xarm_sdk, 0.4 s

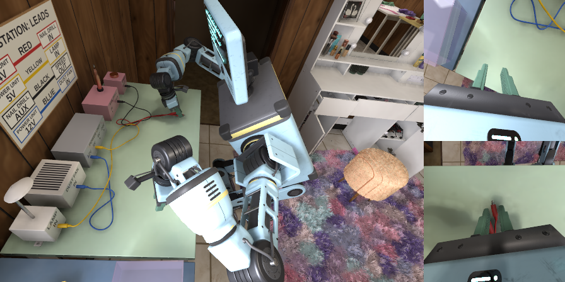R 410 -156 22, -41 -11 -90, -26 97 0, 21. L 422 393 141, 18 6 -98, 31 -95 0, 30. Base. Camera 349 698 729, -10 -69 -72, -99 1 14
right.set_servo_cartesian([409.7, -155.9, 21.9, -179.8, -25.3, -165.0])
right.set_gripper_position(159)
left.set_servo_cartesian([421.7, 392.6, 141.5, -179.7, -10.7, 17.7])
left.set_gripper_position(229)
base.move(0.0, 0.0, 0.0)

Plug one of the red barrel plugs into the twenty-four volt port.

right.set_servo_cartesian([409.5, -155.1, 13.2, -179.8, -25.1, -164.9])
left.set_servo_cartesian([421.6, 392.7, 141.8, -179.8, -10.7, 17.7])
base.move(-0.2, 0.0, 0.0)
